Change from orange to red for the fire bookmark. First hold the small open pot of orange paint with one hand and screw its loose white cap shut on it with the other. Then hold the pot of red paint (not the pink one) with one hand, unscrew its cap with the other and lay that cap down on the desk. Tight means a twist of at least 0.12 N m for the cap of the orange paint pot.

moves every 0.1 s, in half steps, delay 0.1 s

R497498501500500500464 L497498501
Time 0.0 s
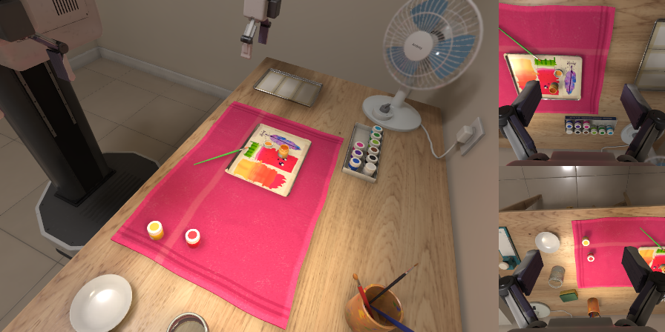C548 R428562332500600500542500591096e373455356 L510579424500600500542500591096e454475449

R506502506504494501500 L502510494
R519506513511486504500 L508528484500496500500
R542514526526472505500 L518552468500494500500
R565524538538460505500 L526574456500492500500
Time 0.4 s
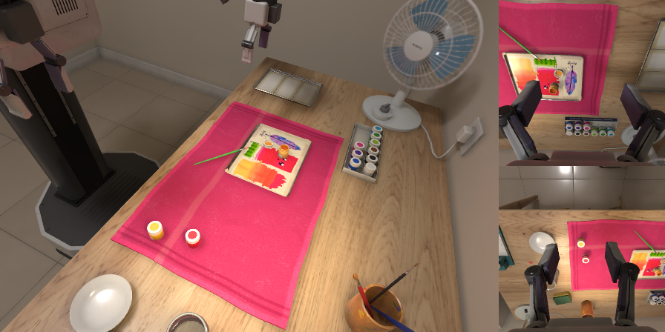C548 R432563335497600508533493594060e379457355 L512585421500600500540500592096e457480446

R582532551549450499500 L530586447498492499500
R594538564558444491500 L531594443498490499460
R599540572563442480500 L531594443499490497460
R601544573565444468500 L531594443499490497462
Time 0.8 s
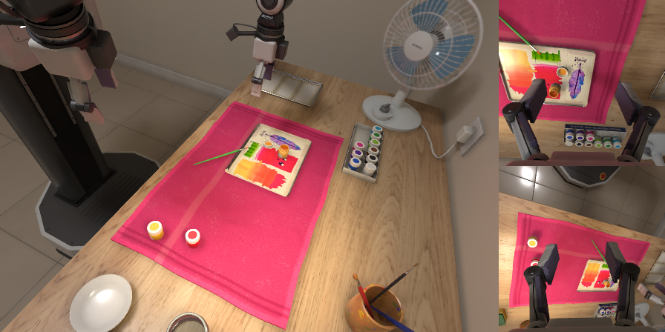C548 R452571348491589545492454588060e400469349 L519605408500600501533499594049e466496436

R601548573565450456500 L529590443499490497500
R603552574567454445500 L529588444498490499500
R605556574566458435500 L523574453498490499500
R605562574564464423500 L518556468
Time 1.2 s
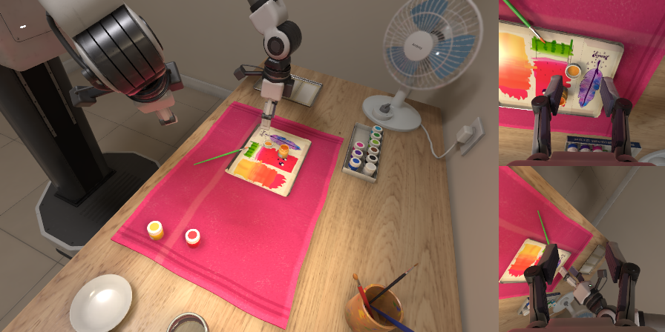C548 R471581360498567574452434558060e419489344 L524620398499600501527499596048e472515430

R602566571562472410500 L509532482497496497500
R597570567561482401500
R585568554555494401500
R569564544546502404500 L499496502
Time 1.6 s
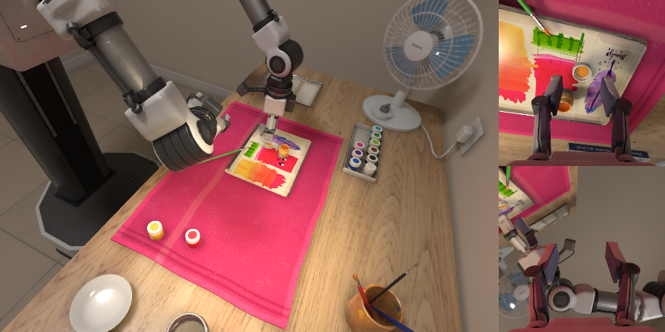C548 R490594373514528595411462524060e434519341 L526625396500600500526500597048e473520429

R550552531536508419500
R531536520524512441500
R516520510516510463500 L497498501
R505508504
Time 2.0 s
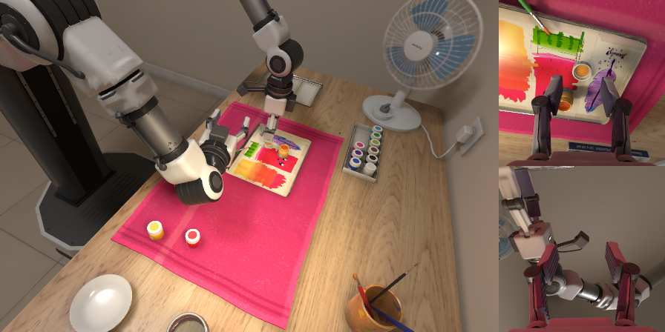C548 R498602378524501597403499524060e438539341 L526625396500600500526500597048e473520429

hold
R497498501500502500500
hold
hold
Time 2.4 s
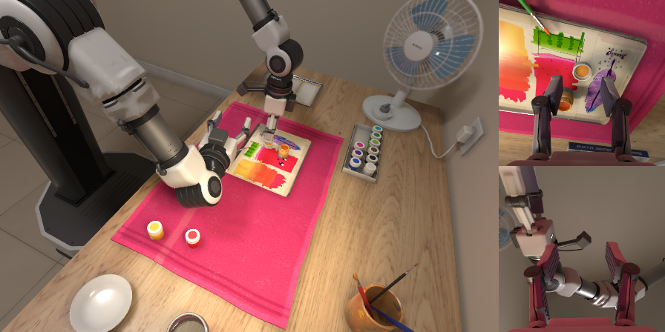C548 R498603378526500597403500526060e438540342 L526625396500600500526500597048e473520429

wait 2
L497496501
hold
R495496502
hold
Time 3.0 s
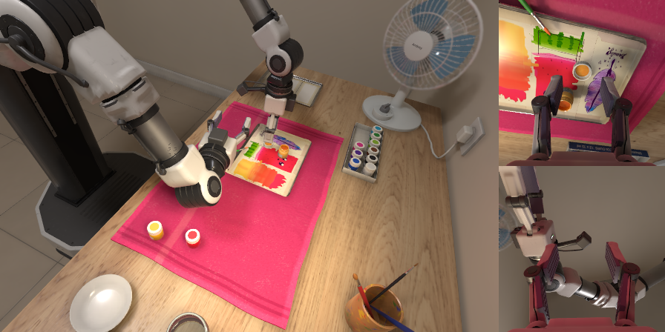C548 R498602378526500597403500526060e438540342 L526624396500600500526500597048e473520429

R497498501
hold
L497502503
L497512503
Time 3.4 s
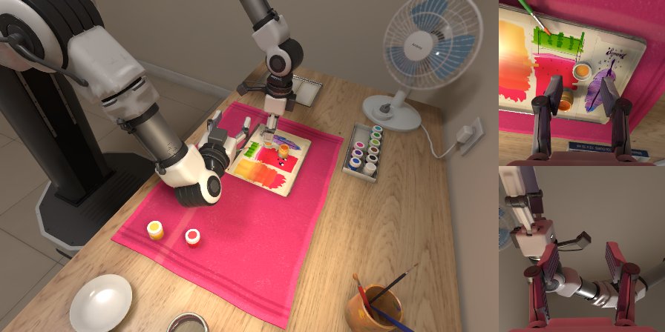C548 R498602378526500597403500526060e438540342 L526625396500600500526500597048e473520429

L497524503
L497532501
L497534501
L497530501
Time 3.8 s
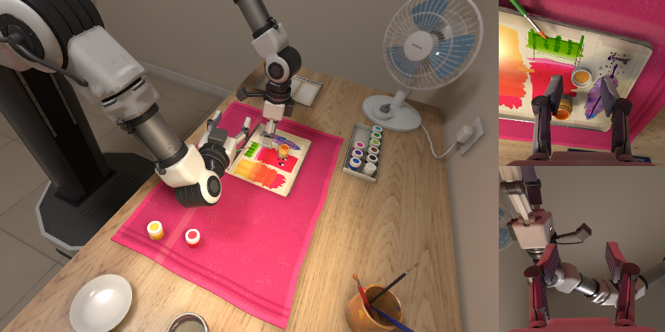C548 R498603378526500597403500526060e438540342 L526631396500600500526500597048e474525429

L497520501
hold
hold
L497498501500500500460
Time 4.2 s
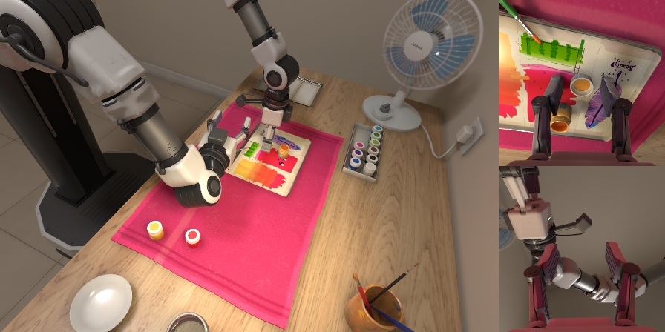C548 R498602378526500597403500526060e438540342 L526634396500600500526500597048e475527429

L497498501500500500460
L497498501500500500460
L497498501500500500465
hold
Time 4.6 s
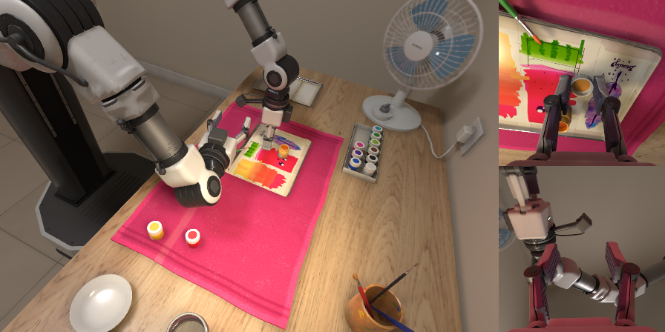C548 R498602378526500597403500526060e438540342 L526634396500600500526500597028e475527429

hold
L499480502
L497460501
L495434502
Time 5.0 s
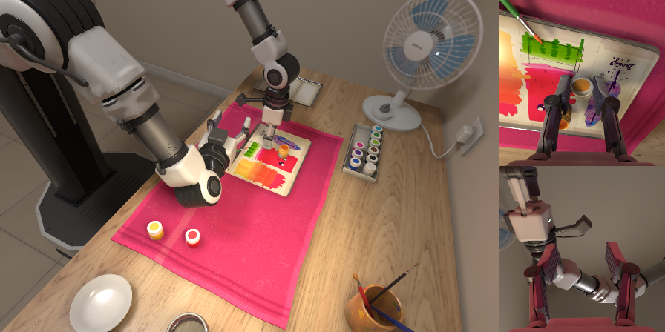C548 R498603378526500597403500526060e438540342 L526630396500600500526500597028e474524429

R497498503 L489420507
R500498517 L483408513
R506498536 L477404517
R513498558 L471402521
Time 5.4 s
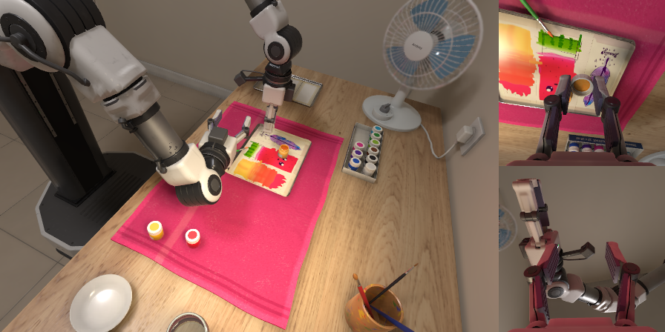C548 R499603381525500597403500525060e438540344 L523613398501600500526500597028e469509430

R516498572 L465404526
R519498583 L460408528
R520496586 L457416531
R519498581 L448440537
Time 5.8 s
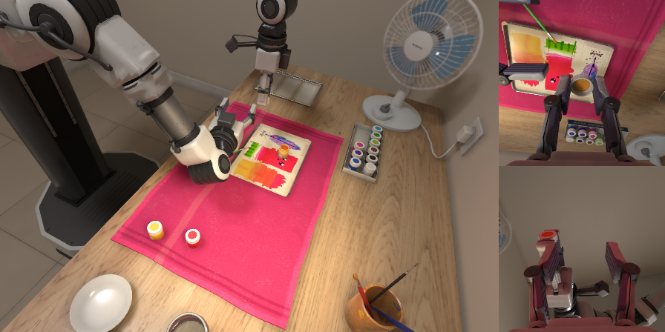C548 R503602396525500597403500525060e441540354 L516595403501600499526500597028e460492433

R518498574 L445470540
R513498558 L452506532
R508498541 L467532522
R503498520 L483542511
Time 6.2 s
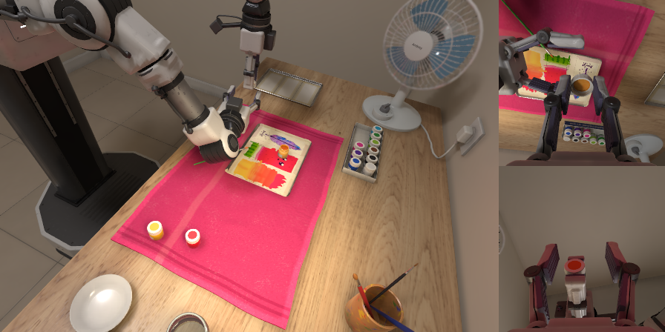C548 R506602408525500597403500525060e442542363 L507594410500600500526500597028e455485434

L492534504
R498498499 L496518501
hold
hold
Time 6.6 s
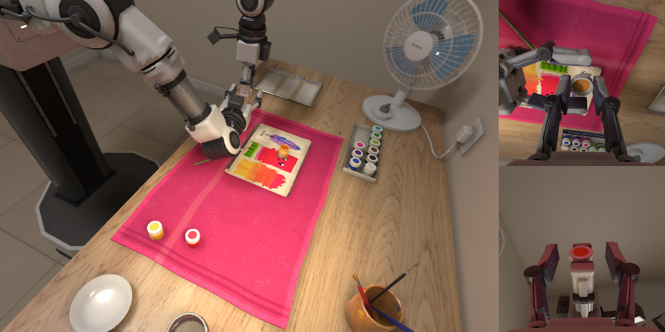C548 R506602409526500597403500526060e442541364 L506599410500600500526500597028e456488433

hold
hold
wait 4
R498498499500500500460
R498498499500500500460
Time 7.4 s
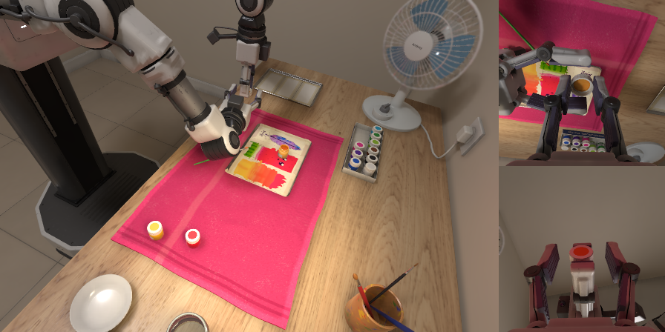C548 R506602409526500597403500526060e442542363 L506599410500600500526500597028e456488433

R496498499500500500460
R496498501500500500464
hold
hold
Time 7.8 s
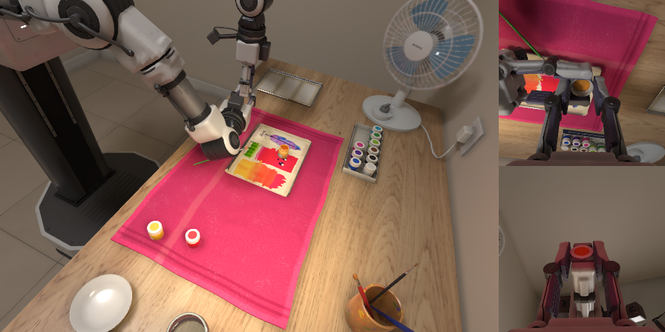C548 R506603409526500597403500526028e442541363 L506599410500600500526500597028e456488433

L500498500500500500514
hold
hold
R498496499
